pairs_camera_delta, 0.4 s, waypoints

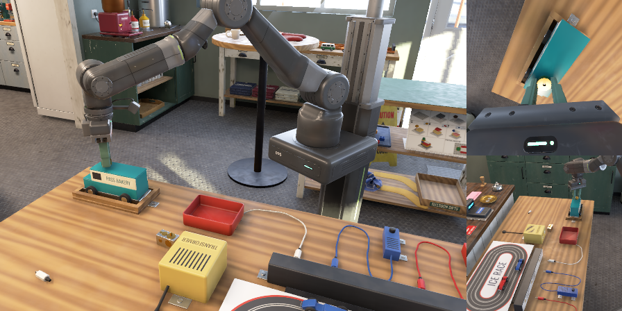R -341 11 975, -2 90 43, 27 42 -87, 25. Base. Camera 547, 2 -90 -43

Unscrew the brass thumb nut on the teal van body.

position x=+0 y=+0 z=+0 rotation rx=+0.0 ry=+0.3 rz=+0.1 grip=+11 | base forward=+0 left=+0 turn_left=+0.0
